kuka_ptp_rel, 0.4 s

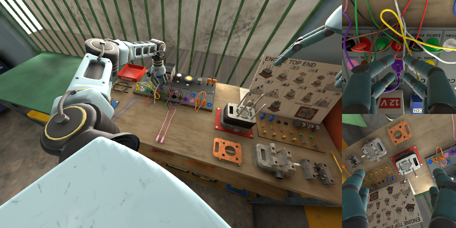R joints 127 -11 -127 25 -36 106 122, 548 -25 1226, 0 0 -100, 0 100 0, 112, tips 19 -66 131, 19 66 131, -19 66 131, -19 -66 131. L joints 95 61 -116 57 -75 77 108, 505 521 898, -6 -2 -100, -43 90 1, 13, tips 18 15 131, 19 -15 131, -19 -15 131, -19 16 131. Torso joints 708. Base. Head 43 54. Camera 109 52 1399, 43 40 -81, 68 -74 0

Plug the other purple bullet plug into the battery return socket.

R: PTP_REL {A1 -0.52, A2 -0.56, A3 -0.13, A4 -1.56, A5 -0.12, A6 0.64, A7 -0.54}
L: PTP_REL {A1 6.11, A2 5.97, A3 -4.05, A4 11.20, A5 -5.85, A6 -6.20, A7 6.15}
L: GRIP(13.7)
L: SET_ring({ring_x 0.0, ring_y -1.8, ring_z 0.5})
SET_torso({t1 -1.2})
